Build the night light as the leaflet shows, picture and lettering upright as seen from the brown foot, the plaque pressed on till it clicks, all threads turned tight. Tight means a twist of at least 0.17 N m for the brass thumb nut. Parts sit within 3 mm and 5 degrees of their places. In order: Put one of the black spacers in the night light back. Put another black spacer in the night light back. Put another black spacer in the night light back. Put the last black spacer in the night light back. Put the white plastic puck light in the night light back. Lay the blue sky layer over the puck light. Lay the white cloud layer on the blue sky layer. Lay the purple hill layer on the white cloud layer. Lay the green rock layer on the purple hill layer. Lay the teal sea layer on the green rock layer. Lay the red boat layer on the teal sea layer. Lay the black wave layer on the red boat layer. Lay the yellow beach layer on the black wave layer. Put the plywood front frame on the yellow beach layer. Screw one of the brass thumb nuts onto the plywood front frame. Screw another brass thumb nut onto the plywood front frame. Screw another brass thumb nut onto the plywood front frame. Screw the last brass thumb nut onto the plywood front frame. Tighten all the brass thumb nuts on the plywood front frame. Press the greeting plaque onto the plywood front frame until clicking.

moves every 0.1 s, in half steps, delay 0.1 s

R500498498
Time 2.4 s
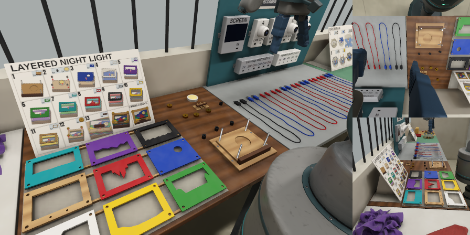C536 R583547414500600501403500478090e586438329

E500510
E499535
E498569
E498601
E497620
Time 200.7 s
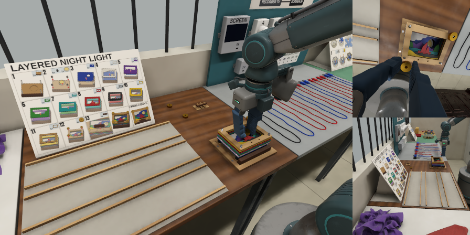C536 R560595366513599506590486542023e595484292

R501502498
hold
hold
hold
R501510498
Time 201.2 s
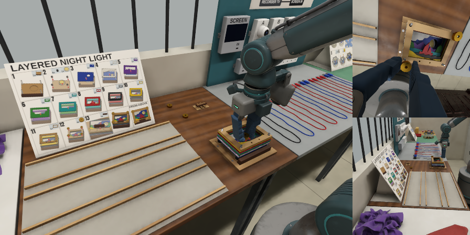C536 R560598366513599505590486542023e594484293

R499522497
R499530497
R502528496
R502522496
R501514498
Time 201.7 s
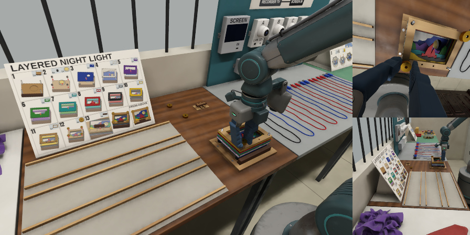C536 R560603365513599505590486542023e592484297

R501510498
R501508498
R501504498
hold
hold
R502500492500548500500
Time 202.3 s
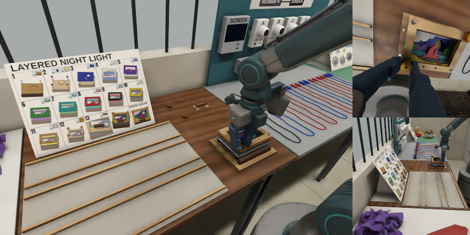C536 R560606365513599506590486541023e591484298

R502500486501598498500
R501500484501622498500
R498500484500624498500
R494500485500624498500
R491500486499622498500
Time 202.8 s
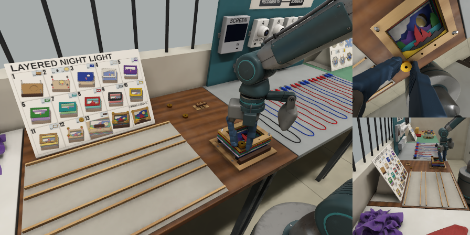C536 R560606363512599493588486455023e589484301

R488500489499622498500
R487500490500624500500
R485500493500624500500
R484500497500622500500
R484502501500622500500
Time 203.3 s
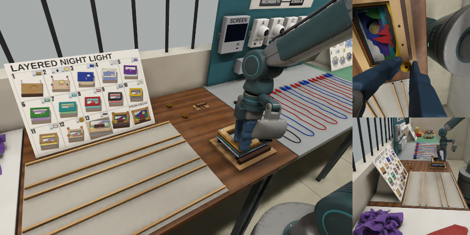C536 R557606361499599486498486401023e589484302

R484502504500624500500
R488502507500624500500
R489502509500622500500
R492502511501622499500
R494502513501622498500
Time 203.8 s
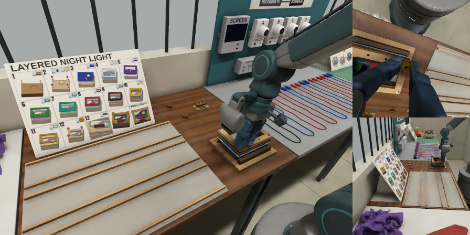C536 R554606363487599494410486459023e591484298

R498502512500620500500
R501502512502618500500
R505502511502616500500
R508502510502614499500
R510502508502612499500
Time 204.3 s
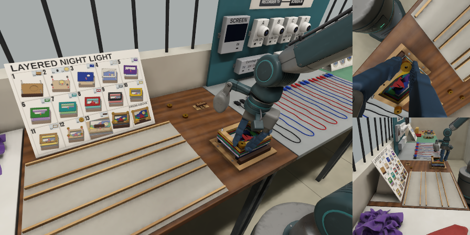C536 R554606366489599509421486560023e593484293

R511502506501612499500
R513502502501612498500
R515502500502612501500
R515502497502614500500
R514502494502618498500
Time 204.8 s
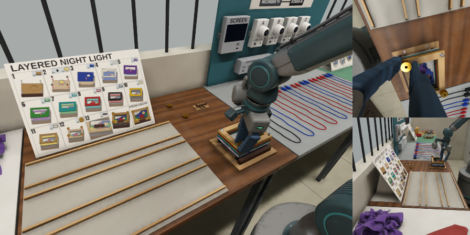C536 R557606367501599514510486599023e594484293

R513500493502602498500
R508500494501558497500
hold
R502500499502502499500
hold
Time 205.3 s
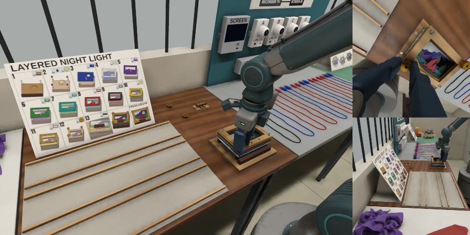C536 R559607367509599511562486577023e592484296

R502502499502500499510
hold
hold
hold
R499498498500482500500
R495496504500436500500
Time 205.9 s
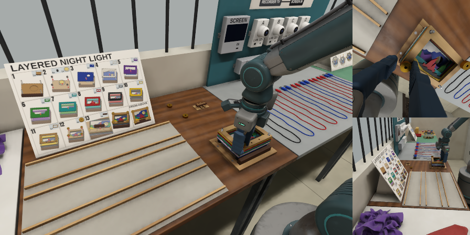C536 R559607367509599511562486577034e592484296

R489496508500396500500
R487496505498384501500
R485498500499386502500
R486498495500388502500
R485498492500388502500
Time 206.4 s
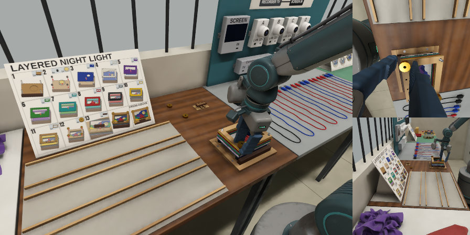C536 R556607368499599514485486598034e593484294

R486498491499388502500
R490498489499390502500
R493498485500388503500
R495496482500384503500
R498498481498382501500
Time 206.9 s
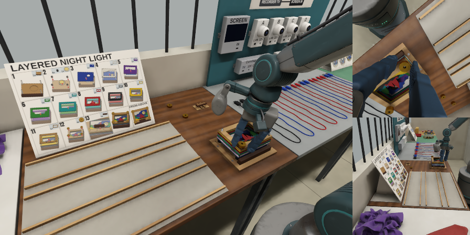C536 R553607366487599506409486539034e593484294

R503498481498380500500
R504498484498378502500
R508498484500378502500
R512498486500378500500
R516498487500378500500
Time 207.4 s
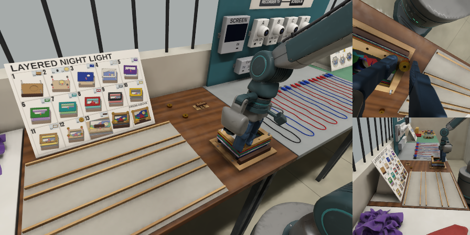C536 R554607361490599490432486429034e591484299

R518498491498378501500
R518498496498378501500
R516498501500378500500
R518498502500378500500
R517498506500378500500
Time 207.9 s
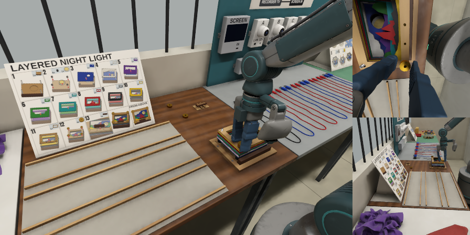C536 R558607360504599487535486407034e589484302

R514498512500378500500
R510498513500378500500
R508498514500378500500
R502498514500378500500
R495500513500378500466
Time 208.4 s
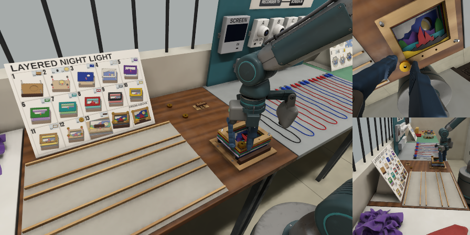C536 R561607364514599498599486492034e589484301

R494500508500410500500
R497500503502458500500
hold
hold
R500498496499532502500
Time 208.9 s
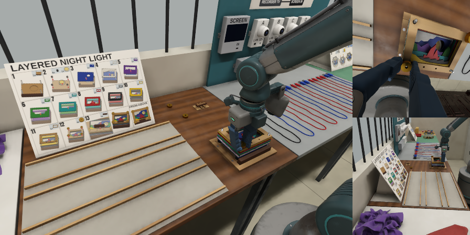C536 R560607365514599506589485542022e590484299

R502498490500580500500
R501498485502614501500
R499498486502624500500
R496498486500624500500
R494498487499622498500
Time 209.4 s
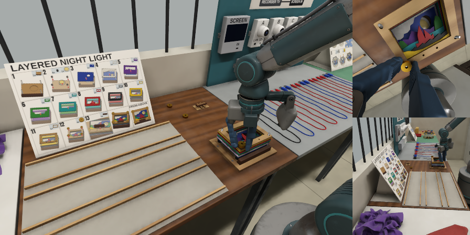C536 R560607363513599495592486463022e589484301

R492498489499624498500
R489498491500624500500
R488498493500622500500
R487498495500622500500
R488498498500622498500
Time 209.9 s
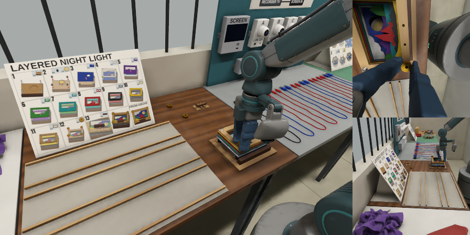C536 R557607361500599486507486401022e589484303

R488498501500622498500
R488498503500622500500
R489498506500622500500
R494498508502622499500
R496498509501622498500
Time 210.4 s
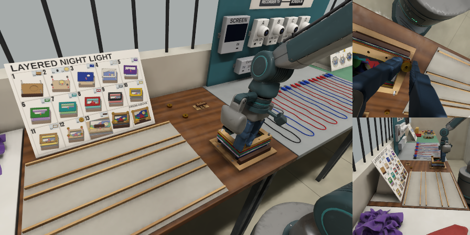C536 R554607363488599493414486451022e591484299

R498500510501620498500
R500500510502618500500
R502500508502616500500
R506500507502612499500
R507500505502610499500
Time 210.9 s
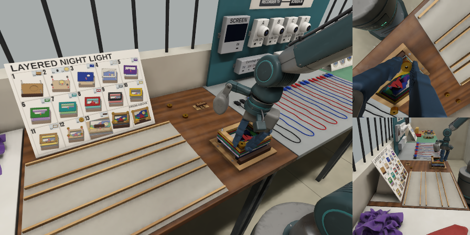C536 R554607366488599508417486554022e593484294

R509500505502610499500
R510500503501612498500
R511498501501612498500
R511498499502612499500
R512498495502614498500
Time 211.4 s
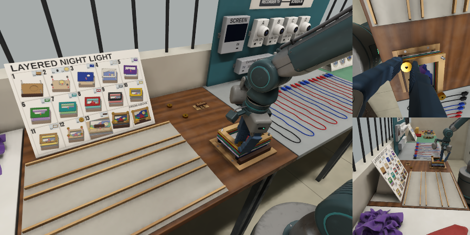C536 R557607367501599514502486599022e594484294

R511498495502614500500
R507498495502576499500
R503498498502530499500
hold
hold
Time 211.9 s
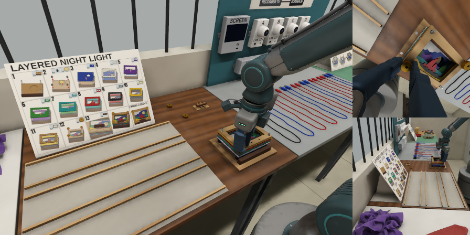C536 R559607366509599510562486577022e592484296

R500498500502500499511
hold
hold
hold
R500498497502494499500
R497498503500456500500
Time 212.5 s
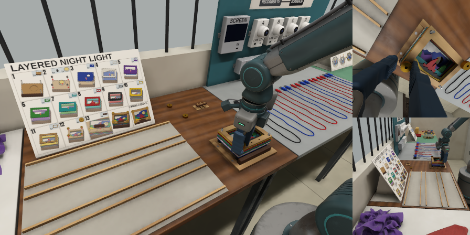C536 R559607367509599511562486577033e592484296

R493496508498412501500
R490496506498390501500
R485498501501388502500
R485500496500388502500
R486498493500388502500
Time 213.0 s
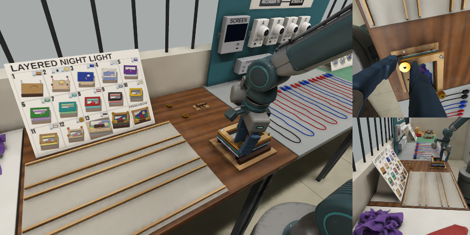C536 R556607368498599514486486598033e593484294

R487498493500388502500
R487498489499390502500
R490498487499388502500
R494496484500386500500
R497498481501384502500
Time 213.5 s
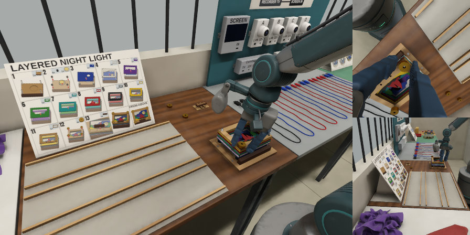C536 R553607366487599506409486539033e593484294

R500498481499380502500
R504498482498378502500
R508498483498378500500
R510498485500378500500
R512498489499378502500
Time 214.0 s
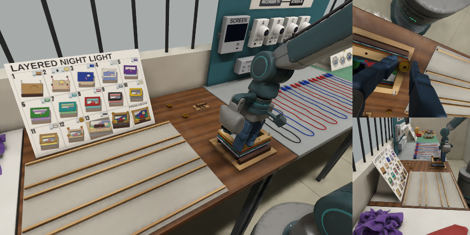C536 R554607361489599491424486436033e591484298

R516498490499378501500
R519498493500378500500
R518498496500378500500
R516498503500378500500
R517498506500378500500
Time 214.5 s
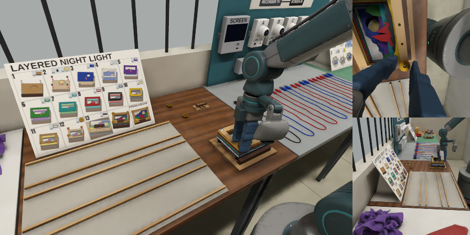C536 R557607360501599486514486402033e589484302

R516498508500378500500
R512498511500378500500
R510498513500378500500
R505498513500378500500
R498498513500378500500
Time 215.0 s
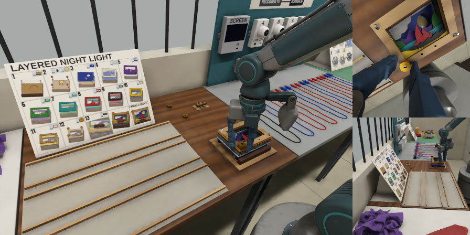C536 R561607363514599496597486481033e589484301

R493500513500390500467
R495500507500434500500
R497500501502476501500
hold
R499498497
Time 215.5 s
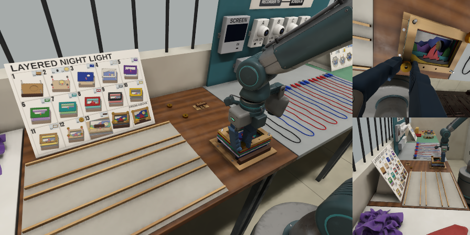C536 R560607365513599506589485543023e590484299

hold
R502498496500514500500
R502498492500556500500
R504498486500598500500
R500498485500618500500
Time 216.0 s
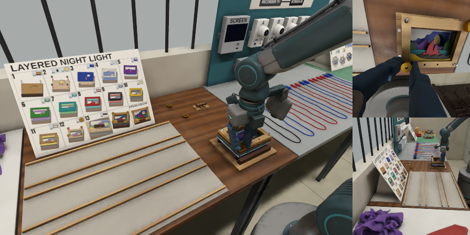C536 R560607365514599502597485517022e590484300

R497498484500622500500
R494498485500622500500
R490498487500622500500
R488498489502622499500
R487498491501622499500
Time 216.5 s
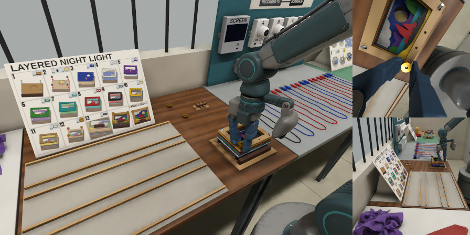C536 R559607361508599488558486420022e588484303

R485498494500622500500
R484498497500622500500
R486498501500622500500
R486498504500622500500
R488498507500622500500
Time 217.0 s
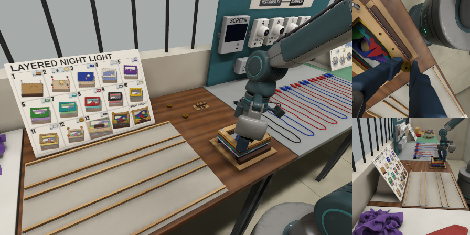C536 R555607361493599488453486413022e590484302

R490498510500622500500
R493498510501622499500
R496498511503620499500
R498498512502618499500
R501498510502618500500
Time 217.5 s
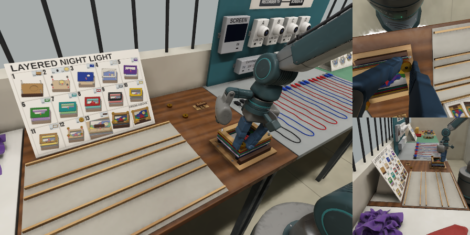C536 R554607364486599499401486493022e592484296

R505498509502614500500
R507498508502612499500
R509498506502612499500
R510498504501612499500
R512498503501610498500
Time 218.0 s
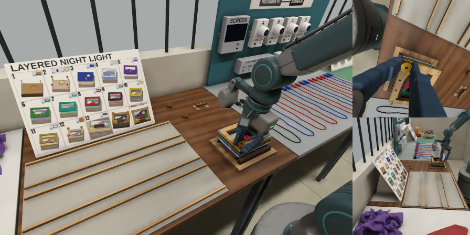C536 R555607367494599513453486587022e594484293

R513498501503612499500
R513498498502614498500
R514498494502618500500
R511498493502598500500
R506498495502552499500
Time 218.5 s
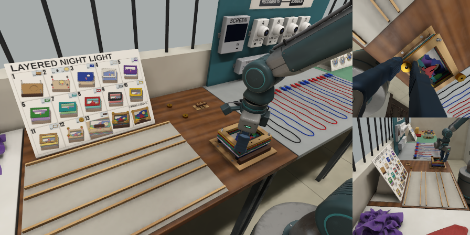C536 R558607367507599512551486585022e593484295

R503498498502516499500
hold
hold
R502498499502500499511
hold
hold
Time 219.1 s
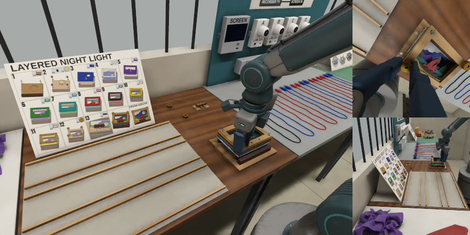C536 R559607366509599511563486577022e592484296

hold
hold
hold
R498498501500478500500
R494496505498434501500
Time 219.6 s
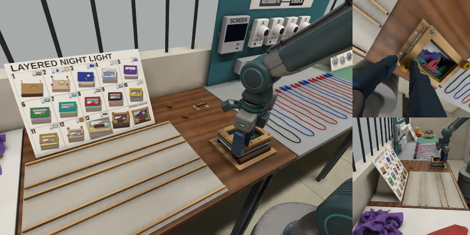C536 R559607367509599511561485578033e592484296

R490494507498400501500
R488496504498388501500
R487498499500388500500
R486498497500388502500
R487498492500388502500
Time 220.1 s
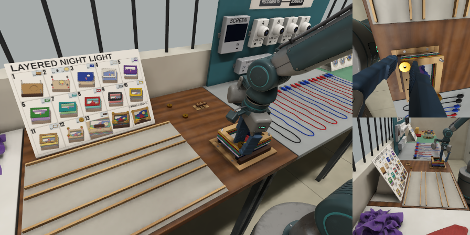C536 R556607368499599514486486598033e593484294

R486498491499388502500
R488498488499388502500
R491498486499386501500
R495498482500384503500
R499498481499382503500
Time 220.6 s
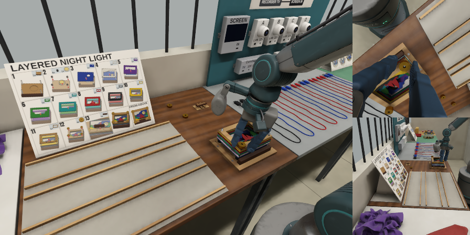C536 R553607365487599505405486529033e593484295

R503498481498380500500
R507498482498378500500
R508498484500378502500
R512498486499378502500
R515498489499378502500
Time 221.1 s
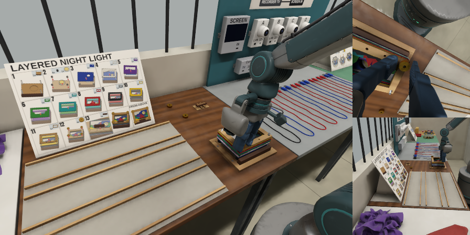C536 R554607361490599490432486428033e591484299

R517498492500378500500
R518498496500378500500
R518498500500378500500
R518498502498378500500
R517498506500378500500
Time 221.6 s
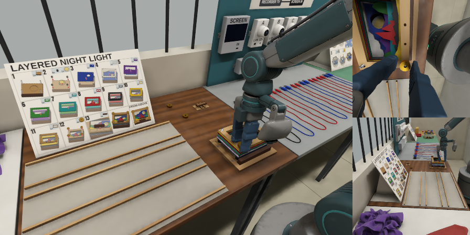C536 R558607360504599487535486407033e589484302

R513498509500378500500
R511498512500378500500
R508498514500378500500
R502498514500380500500
R494498513500380502467
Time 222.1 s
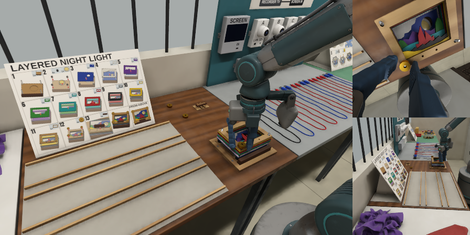C536 R561607364514599498599486492033e589484301

R494500510500410500500
R497500503502456500500
hold
hold
hold
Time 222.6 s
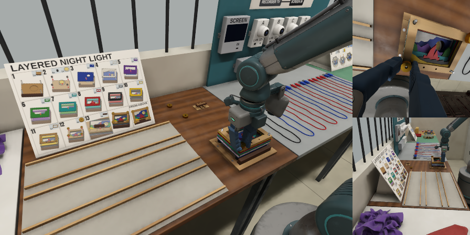C536 R560607365513599506589486542023e590484299

R501498498500502500500
R501498494500532500500
R503498488500580500500
R501498485500612500500
R499498484500622500500
R495498484500622498500
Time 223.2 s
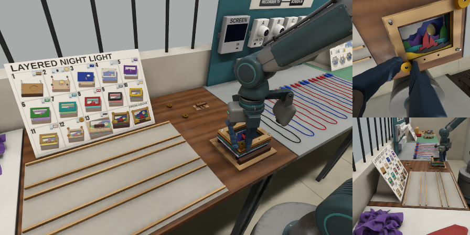C536 R560607364514599498598486484022e589484301

R492498486499622498500
R491498487500622500500
R488498489500622500500
R486498492500622500500
R484498496500622500500
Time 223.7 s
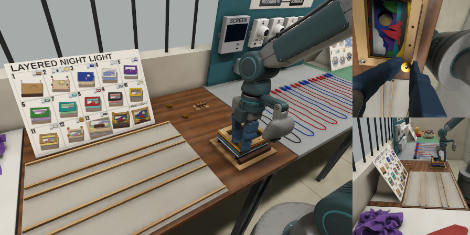C536 R558607361504599486528486405022e589484303

R486498500500620500500
R486498503500620500500
R487498506502622499500
R488500507502622499500
R491500508502622499500
